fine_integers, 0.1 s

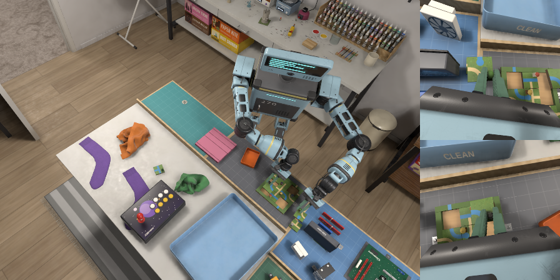R 540 56 91, 45 -36 -82, -48 -87 12, 14. L 665 239 102, 50 -43 -75, -65 -76 1, 14. Base. Camera 1390 -166 1624, -56 -10 -83, -25 97 5
54047,5617,9086,26966,-6450,7948,1367,66524,23945,10170,25615,-9446,9561,1353,0,0,0

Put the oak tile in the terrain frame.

53446,5061,6945,26950,-6462,7935,0,66532,23901,10186,25619,-9446,9563,20,0,-5,1
